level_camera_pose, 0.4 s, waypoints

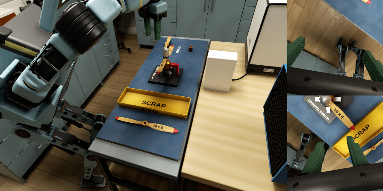R 8 317 705, 0 100 0, 61 0 -79, 44. L -41 304 1051, 0 100 0, 2 0 -100, 110. Base. Camera 577, -6 67 74, 100 9 0
R502579426500600500561500421044 L490576513500600500502500400110 B500500500

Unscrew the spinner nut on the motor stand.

R511585435500600500497500400044
